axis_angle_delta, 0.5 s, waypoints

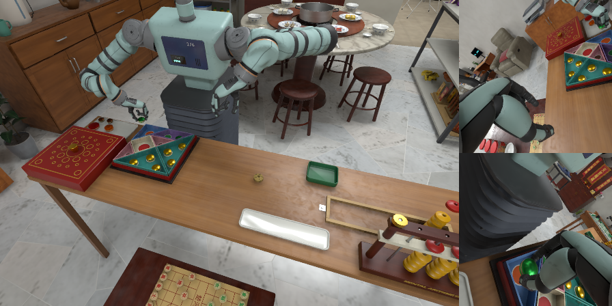R 321 -143 86, -1 -1 -100, -50 87 -1, 14, tips 13 20 104, 13 57 105, 5 37 55. L 458 294 302, 0 0 -100, -61 80 0, 23, tips 13 -14 104, 12 -65 105, 5 -36 62. Base. Camera 1029 500 727, -68 -23 -70, -32 95 -1

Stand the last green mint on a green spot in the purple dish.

right position: 0.3 10.8 -1.7; rotation: 0.93 -0.28 -0.23 0.5; gripper: 0.0; thumb: 0.0 0.7 -0.1; index: 0.1 -0.7 -0.2; middle: 0.0 0.0 0.0
left position: 0.0 0.1 0.0; rotation: -0.60 -0.46 -0.66 0.1; gripper: 2.3; thumb: 0.0 0.0 0.0; index: 0.0 0.0 0.0; middle: 0.0 0.0 0.0
base: 0.0 0.0 0.0
